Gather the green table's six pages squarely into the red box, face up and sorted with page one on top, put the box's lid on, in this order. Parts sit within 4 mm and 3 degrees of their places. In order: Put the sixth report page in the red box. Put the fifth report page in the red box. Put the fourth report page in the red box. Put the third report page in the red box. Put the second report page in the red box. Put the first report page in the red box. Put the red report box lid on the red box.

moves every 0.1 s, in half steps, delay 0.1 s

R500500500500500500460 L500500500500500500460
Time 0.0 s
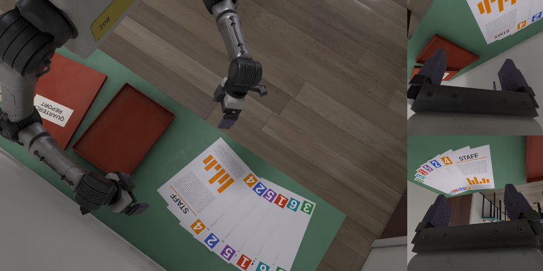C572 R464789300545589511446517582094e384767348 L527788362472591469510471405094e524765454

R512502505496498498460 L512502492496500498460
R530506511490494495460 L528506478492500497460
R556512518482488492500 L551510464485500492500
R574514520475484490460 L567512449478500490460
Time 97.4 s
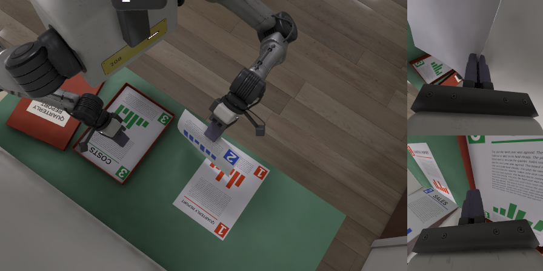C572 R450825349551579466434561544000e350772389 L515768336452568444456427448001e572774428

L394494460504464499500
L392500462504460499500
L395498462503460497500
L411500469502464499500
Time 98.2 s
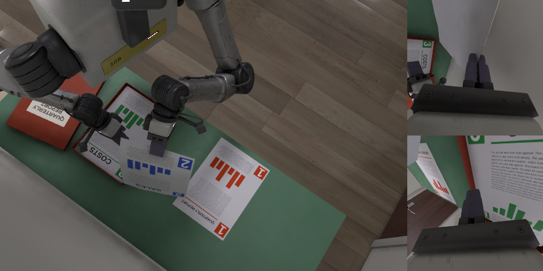C572 R450825349551579466434561544000e350772389 L480766324480571432481429432001e539787393

hold
hold
B497500500
L500500500 B488497499
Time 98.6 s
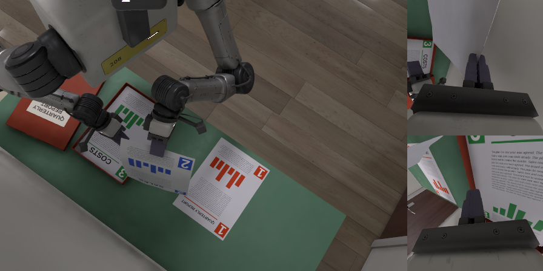C572 R450825349551579466434561544000e349772389 L480766324480571432481429432001e539787393

B475494497
B461490496
B450487495
B442485494
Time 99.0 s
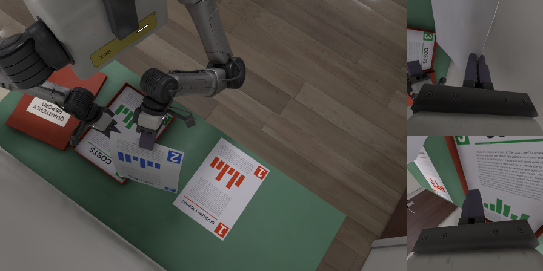C572 R440825356551579466435561544000e342772395 L471766330480571432480429432001e531787397

B438484494
B438484494
B442485494
B450486494
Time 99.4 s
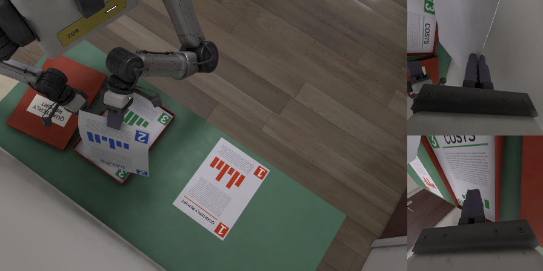C572 R417825371550579465435561545000e321772411 L447766345478571433479429432001e510787411

B461489496
B474493498
B488497499
hold
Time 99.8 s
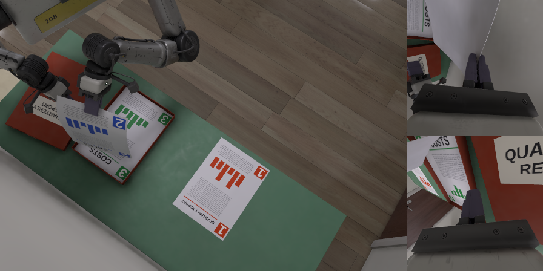C572 R404825381550579465436561546000e306772423 L434766354478571433478429433001e496787420

hold
hold
hold
hold
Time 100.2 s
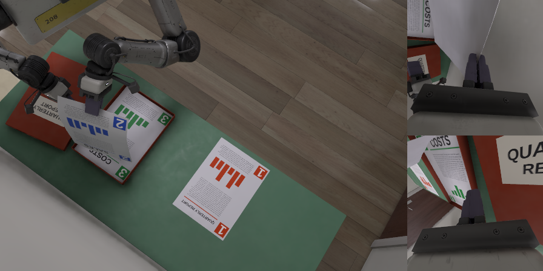C572 R405825380550579465436561546000e306772423 L435766353478571433478429433001e495787420

hold
hold
hold
hold
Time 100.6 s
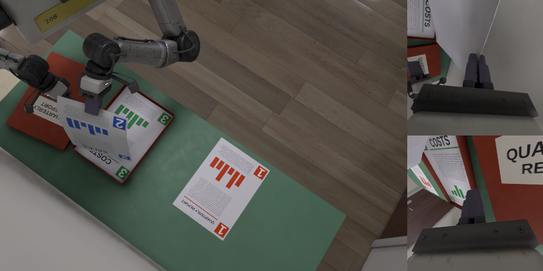C572 R405825380550579465436561546000e306772423 L434766353478571433478429433001e495787420

L502522499500496500500
L503544497500494500500
L508554506500502500500
L514548519500512500500
